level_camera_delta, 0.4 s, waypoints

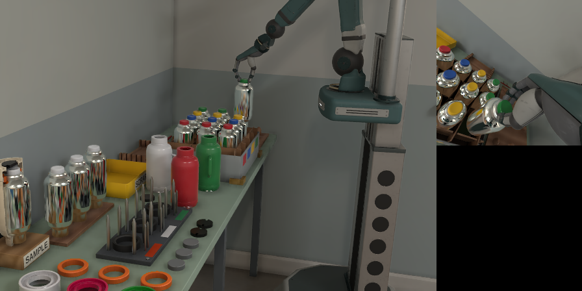R 118 367 2287, -1 100 0, -89 -1 46, 27, tips 15 24 124, 24 65 125, 7 67 125. Base. Camera 689, 1 27 96, 100 -4 0

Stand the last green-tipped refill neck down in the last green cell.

R498580502500500500486t502518495i499491497m500492497 B500500500
